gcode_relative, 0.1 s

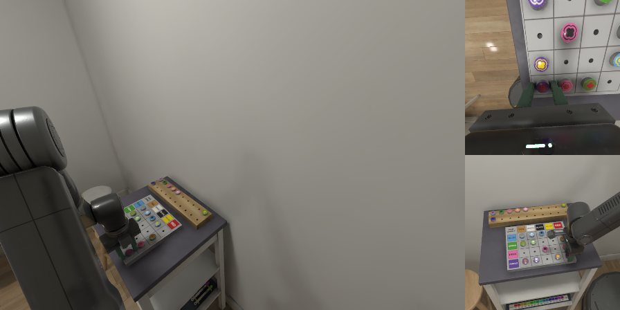R 467 -138 33, 0 0 -100, 1 -100 0, 35. Camera -108 -68 685, 58 -65 -49, -75 -67 0

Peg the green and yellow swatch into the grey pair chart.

G91 G1 X0.0 Y-0.1 Z6.0
